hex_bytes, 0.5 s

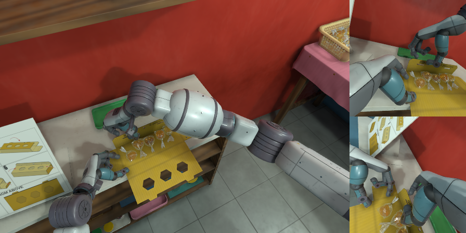R -204 711 424, 8 100 -3, -94 8 32, 21, tips 24 28 133, 26 84 133, 8 54 93. L -221 764 332, 58 69 43, 59 0 -81, 30, tips 26 -23 153, 24 -91 154, 9 -55 88. Base. Camera 782, -1 81 59, 100 1 0

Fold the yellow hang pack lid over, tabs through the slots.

8327BA72180D7F1809CFB8008008007F282480B8008008007FE804801800800800C56800800800800800800800800800800800800
